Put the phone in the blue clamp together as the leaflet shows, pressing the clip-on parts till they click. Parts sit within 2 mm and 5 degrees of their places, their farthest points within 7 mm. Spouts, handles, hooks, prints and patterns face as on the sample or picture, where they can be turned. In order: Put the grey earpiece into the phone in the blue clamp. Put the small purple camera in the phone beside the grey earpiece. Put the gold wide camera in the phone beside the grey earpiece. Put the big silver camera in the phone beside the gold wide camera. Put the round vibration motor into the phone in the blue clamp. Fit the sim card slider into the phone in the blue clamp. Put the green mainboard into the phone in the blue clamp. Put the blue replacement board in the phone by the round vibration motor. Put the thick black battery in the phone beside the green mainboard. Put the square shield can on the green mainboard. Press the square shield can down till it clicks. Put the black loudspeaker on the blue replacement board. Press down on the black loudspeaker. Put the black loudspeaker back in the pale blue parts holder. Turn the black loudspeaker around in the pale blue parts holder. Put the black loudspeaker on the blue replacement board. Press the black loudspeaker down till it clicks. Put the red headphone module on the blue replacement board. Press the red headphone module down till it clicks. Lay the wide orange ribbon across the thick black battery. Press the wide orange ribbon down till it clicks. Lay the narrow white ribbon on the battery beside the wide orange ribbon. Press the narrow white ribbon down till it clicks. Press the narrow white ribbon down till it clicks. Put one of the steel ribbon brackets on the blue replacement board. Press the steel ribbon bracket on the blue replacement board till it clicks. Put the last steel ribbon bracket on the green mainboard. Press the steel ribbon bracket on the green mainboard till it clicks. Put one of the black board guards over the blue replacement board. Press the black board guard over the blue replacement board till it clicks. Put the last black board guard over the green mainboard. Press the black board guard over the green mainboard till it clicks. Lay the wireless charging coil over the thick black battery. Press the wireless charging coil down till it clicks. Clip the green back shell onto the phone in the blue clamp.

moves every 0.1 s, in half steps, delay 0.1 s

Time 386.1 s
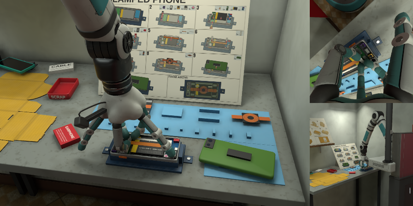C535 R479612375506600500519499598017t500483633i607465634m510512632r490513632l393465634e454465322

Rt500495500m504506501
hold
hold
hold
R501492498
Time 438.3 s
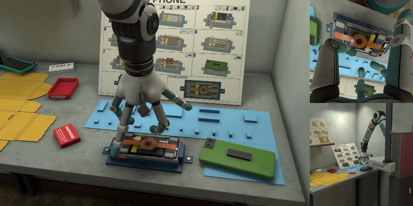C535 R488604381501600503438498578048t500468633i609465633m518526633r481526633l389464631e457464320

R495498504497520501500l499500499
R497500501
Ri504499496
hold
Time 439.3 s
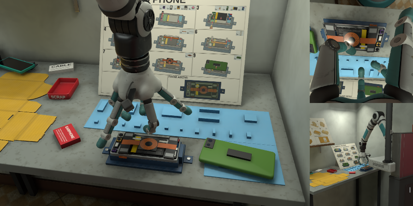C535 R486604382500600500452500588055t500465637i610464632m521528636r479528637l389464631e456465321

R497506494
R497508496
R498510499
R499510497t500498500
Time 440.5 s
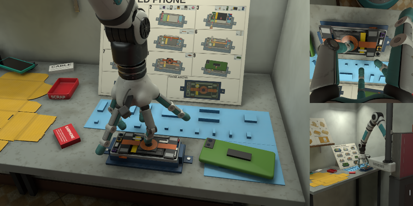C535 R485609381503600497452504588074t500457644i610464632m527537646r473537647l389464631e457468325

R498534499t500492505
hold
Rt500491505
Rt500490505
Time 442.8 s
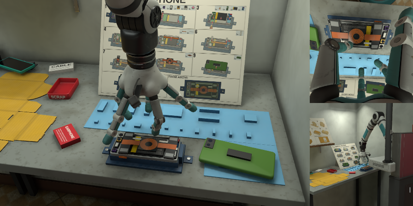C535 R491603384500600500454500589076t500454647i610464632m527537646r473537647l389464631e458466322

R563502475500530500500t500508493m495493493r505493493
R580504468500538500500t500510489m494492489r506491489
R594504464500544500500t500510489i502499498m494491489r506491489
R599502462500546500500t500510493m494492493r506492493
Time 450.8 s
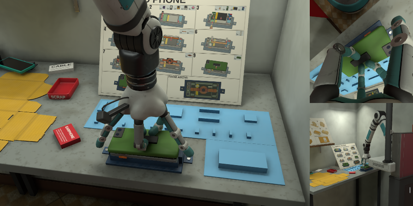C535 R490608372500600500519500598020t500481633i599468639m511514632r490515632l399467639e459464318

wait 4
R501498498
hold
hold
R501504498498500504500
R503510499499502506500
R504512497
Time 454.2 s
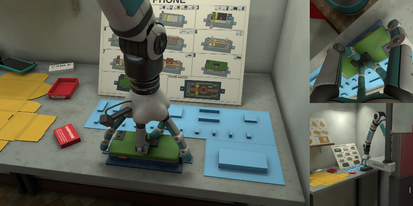C535 R490611372497600500519501598020t500482633i594470643m510515632r490515632l405469643e461466320

Ri503499498l498499499
Ri504499498l496499498
Ri504499498l496499498
R501496498
R501494498
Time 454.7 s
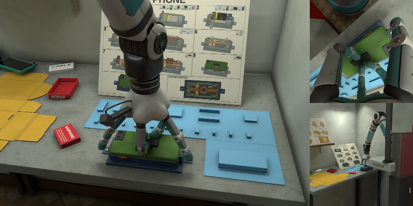C535 R490610372497600500519501598020t500482633i598468640m510515633r490515633l402468641e461466320

hold
hold
Ri501500499r501497498l499500499
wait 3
Rt500502499m500499499r500499499
Rt500499500m500499500r500499500
Rm500501500r500501500
Ri499500500m501501500r499501500
Rt500499500m501502500r499502500
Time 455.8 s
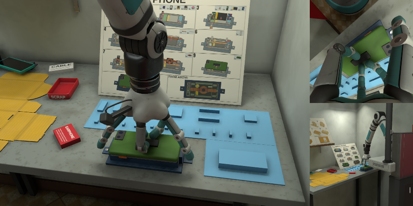C535 R490610372497600500519501598022t500481633i599468639m510515633r490515632l401468640e460465319

R499498497t500496500i506498496m503504500r497504500l494498496
Rt500492499i510497493m505506500r495506500l490497493
Rt500490499i511496492m506508500r494508500l490496492
Rm505506500r495506500l492497494
Ri505498496l495498496
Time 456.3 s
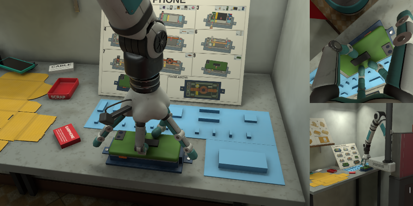C535 R490610372497600500519501598038t500472632i609465633m515522632r485522632l392465633e460465319

hold
hold
R501490498
R501476498l498500498
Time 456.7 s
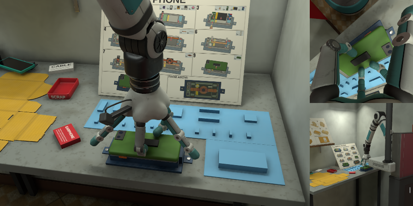C535 R490610372497600500519501598044t500470632i612463630m517524633r483524632l389464631e460465319

R501460498i500500499
R499450497
R501446498i501500499l497499497
R502446501
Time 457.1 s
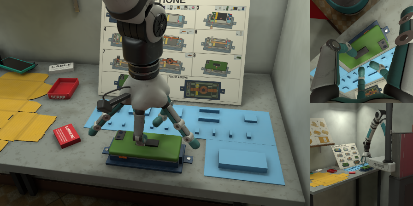C535 R490601372498600500519501598044t500470632i612464630m517524633r483524632l389464631e458462315

R507456513
R515472531l498499498
R520484540
R519492537
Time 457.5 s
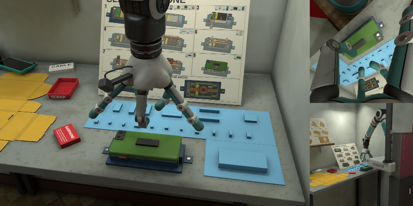C535 R493593377497600500519501598044t500470632i613463629m517524633r483524632l387464629e456461313

R514494525
R506496510
hold
hold
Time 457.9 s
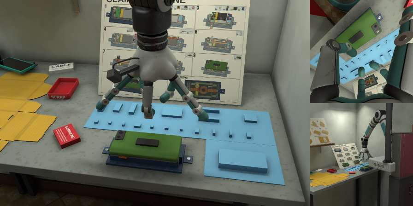C535 R495592381497600500519501598044t500470632i613463629m517524633r483524632l387463629e457462315

hold
hold
hold
hold
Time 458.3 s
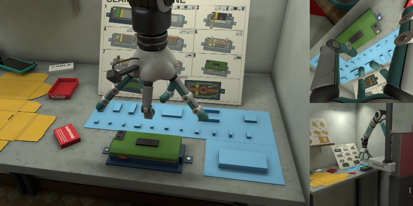C535 R494592381497600500519501598044t500470632i613463629m517524633r483524632l387463629e457462315

hold
hold
hold
hold
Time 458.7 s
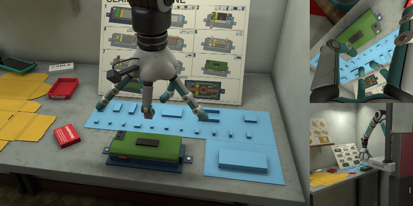C535 R494592381497600500519501598044t500470632i613463629m517524633r483524632l387463629e457462315

done
